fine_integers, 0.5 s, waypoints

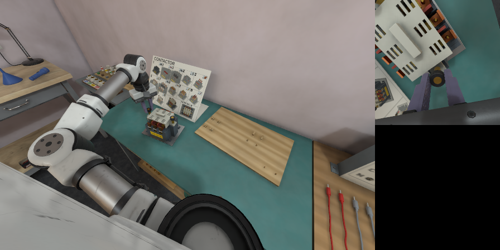R 648 386 135, 0 0 -100, -87 49 0, 23. Base. Head 20 47. Camera 245 27 552, 64 23 -73, 34 -94 0
64842,38568,13519,15778,-27125,29,2347,0,0,0,3449,8202

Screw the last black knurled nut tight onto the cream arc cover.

64970,38504,13619,3831,-31151,5,1151,-1,12,-1,3442,8201
